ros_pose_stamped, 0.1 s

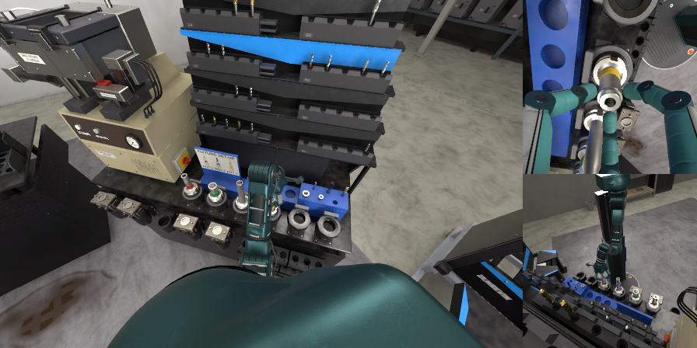R 372 -288 210, 1 0 -100, -39 92 0, 36, tips 0 -26 152, 23 13 152, -23 13 152. Base. Head -35 52. Camera 91 -43 835, 50 -35 -79, -57 -82 0
pose: {position: {x: 0.3721, y: -0.2879, z: 0.2103}, orientation: {x: -0.199, y: 0.980, z: -0.001, w: 0.003}}
gripper: {position: 0.0359}
thumb: {thumb_x: 0.0000, thumb_y: -0.0261, thumb_z: 0.1520}
index: {index_x: 0.0230, index_y: 0.0133, index_z: 0.1521}
middle: {middle_x: -0.0226, middle_y: 0.0130, middle_z: 0.1523}
base: {forward: 0.0000, left: 0.0000, turn_left: 0.000}
head: {pan: -0.612, tilt: 0.910}

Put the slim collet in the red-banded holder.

pose: {position: {x: 0.3721, y: -0.2880, z: 0.2123}, orientation: {x: -0.199, y: 0.980, z: -0.001, w: 0.003}}
gripper: {position: 0.0366}
thumb: {thumb_x: 0.0000, thumb_y: -0.0259, thumb_z: 0.1520}
index: {index_x: 0.0234, index_y: 0.0133, index_z: 0.1521}
middle: {middle_x: -0.0227, middle_y: 0.0128, middle_z: 0.1523}
head: {pan: -0.609, tilt: 0.910}
